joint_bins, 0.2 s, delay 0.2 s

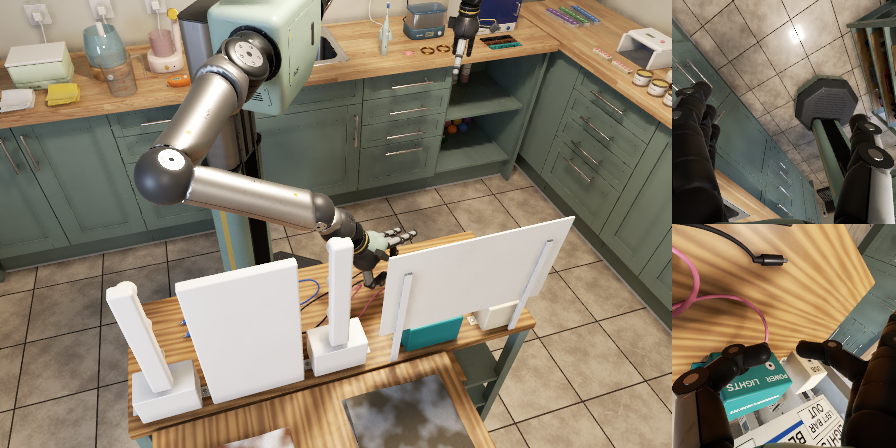R joints 53 89 -81 121 -30 -5 41, 469 -342 95, 46 37 -81, 20 84 50, 22, tips 0 -21 129, 23 97 134, 0 18 131, -23 100 132. L joints -31 135 18 104 -59 31 -138, 501 417 276, 0 0 -100, 0 -100 0, 126, tips 0 76 145, 23 -74 147, 0 -74 147, -23 -74 147. Torso joints 829. Base. Camera 572 -1123 994, -21 69 -70, 95 30 1

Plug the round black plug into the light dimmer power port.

131 121 131 126 111 130 106 43 128 128 128 128 130 126 128 128 128 128 128 128 128 128 128 128 128 128 128 255 128 128 128 128 128 128 128 128 128 128 128 128 128 128 128 128
